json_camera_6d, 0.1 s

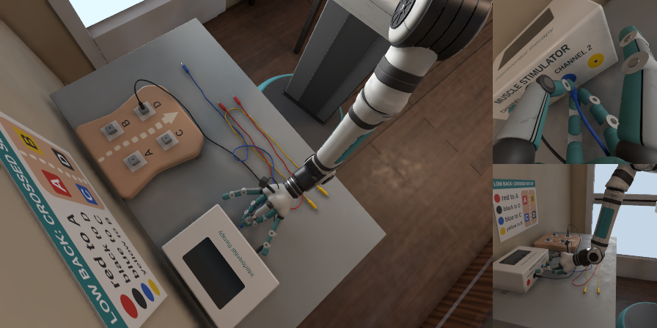R 2 164 751, -78 60 16, 21 2 98, 7, tips 0 -15 146, 89 -29 145, 6 7 147, -6 8 147, -95 -31 143. Base. Camera 804, 11 -28 -95
{"arm": {"position": [0.002, 0.164, 0.751], "rotation": [-0.582, -0.800, 0.145, 0.211, 0.023, 0.977], "gripper": 0.007, "thumb": [0.000, -0.015, 0.146], "index": [0.089, -0.029, 0.145], "middle": [0.006, 0.007, 0.147], "ring": [-0.006, 0.008, 0.147], "little": [-0.095, -0.031, 0.143]}, "base": [0.000, 0.000, 0.000]}

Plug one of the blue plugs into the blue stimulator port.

{"arm": {"position": [0.000, 0.167, 0.751], "rotation": [-0.583, -0.800, 0.144, 0.211, 0.023, 0.977], "gripper": 0.000, "thumb": [0.000, -0.010, 0.143], "index": [0.089, -0.029, 0.145], "middle": [0.002, 0.003, 0.143], "ring": [-0.001, 0.002, 0.143], "little": [-0.099, -0.033, 0.140]}, "base": [0.000, 0.000, 0.000]}
